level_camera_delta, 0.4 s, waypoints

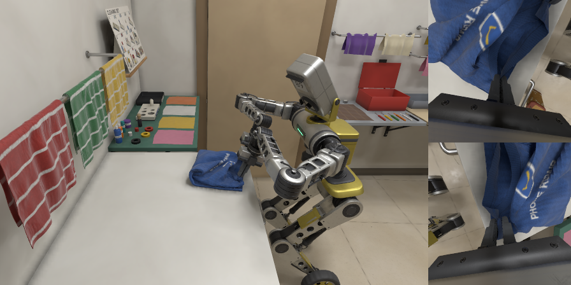R 159 705 1148, -37 93 -2, -93 -37 -4, 13. L 134 701 1004, -37 93 -1, 93 37 3, 3. Base. Camera 1526, 1 48 88, 100 -2 0

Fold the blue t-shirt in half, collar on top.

R505502500500500500487 L500500500500500500497 B500500500
